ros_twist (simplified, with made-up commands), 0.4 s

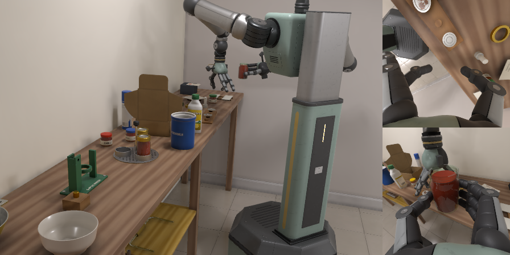R 453 -5 224, 30 93 -20, 95 -31 0, 47, tips 0 -34 145, 23 30 146, 0 31 147, -23 31 146. L 467 154 139, -2 0 -100, 99 12 -2, 54, tips 0 38 136, 23 -99 132, 0 -34 136, -23 -101 130. Base. Camera -1391 1380 590, 83 -48 -29, -49 -87 4

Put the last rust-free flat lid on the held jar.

right_twist: {linear: {x: 0.000, y: 0.001, z: 0.000}, angular: {x: 0.00, y: 0.00, z: 0.00}}
right_gripper: {position: 0.032}
right_thumb: {thumb_x: 0.000, thumb_y: 0.000, thumb_z: 0.000}
right_index: {index_x: 0.000, index_y: 0.000, index_z: 0.000}
right_middle: {middle_x: 0.000, middle_y: 0.000, middle_z: 0.000}
right_ring: {ring_x: 0.000, ring_y: 0.000, ring_z: 0.000}
left_twist: {linear: {x: 0.004, y: 0.071, z: -0.111}, angular: {x: 0.00, y: 0.00, z: 0.19}}
left_gripper: {position: 0.056}
left_thumb: {thumb_x: 0.000, thumb_y: 0.000, thumb_z: 0.000}
left_index: {index_x: 0.000, index_y: -0.001, index_z: 0.000}
left_middle: {middle_x: 0.000, middle_y: 0.000, middle_z: 0.000}
left_ring: {ring_x: 0.000, ring_y: 0.000, ring_z: 0.000}
cmd_vel: {linear: {x: 0.000, y: 0.000}, angular: {z: 0.000}}
